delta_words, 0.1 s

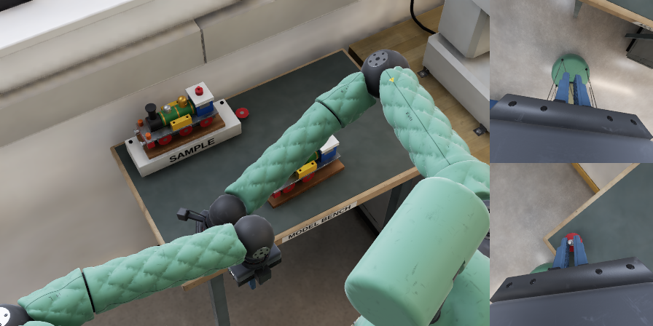R -197 1509 813, -50 87 -2, -3 0 100, 9. L -31 1381 664, 0 100 1, 85 0 53, 10. Base. Camera 1552, -3 81 59, 100 4 0

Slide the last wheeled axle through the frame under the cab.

R up 6 close 9 L right 1 up 1 away 6 tipaway 1 tipleft 1 open 40 B500500500
